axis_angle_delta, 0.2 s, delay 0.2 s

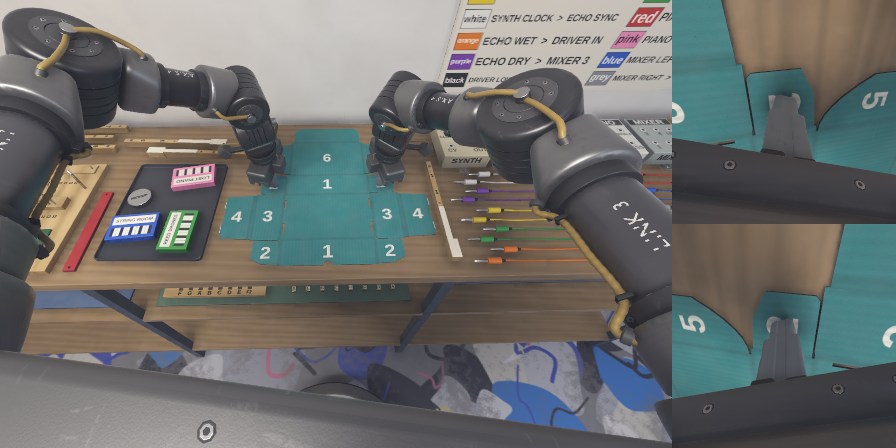R 682 -43 16, 21 3 -98, -90 -39 -21, 0. L 642 238 16, 21 3 -98, 97 -12 20, 0. Base. Head 7 55. Camera 120 9 601, 57 7 -82, 12 -99 0

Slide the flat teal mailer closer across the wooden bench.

right position: -2.8 -0.2 -0.3; rotation: -0.42 0.90 -0.09 0.2
left position: -2.8 -0.1 -0.3; rotation: 0.04 1.00 -0.05 0.3; gripper: 0.0
base: 0.0 0.0 0.0
